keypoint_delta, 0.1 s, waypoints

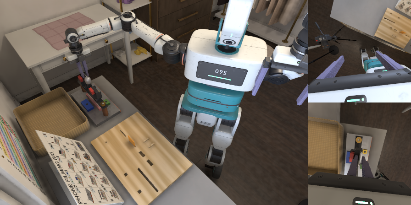R -423 848 987, 0 100 -1, 77 0 64, 16. L 398 516 490, 0 100 0, -95 0 32, 128. Base. Camera 1052, -1 75 67, 100 1 0

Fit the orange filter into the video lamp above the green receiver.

R501490500495500497501500503 L500500500 B500500500
